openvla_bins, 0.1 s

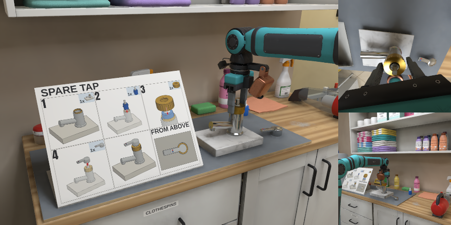R 232 -18 1050, 0 94 35, 68 -26 68, 63. Base. Camera 486, 0 -94 -35

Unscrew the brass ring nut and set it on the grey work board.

128 128 128 128 127 127 52 128 128 128
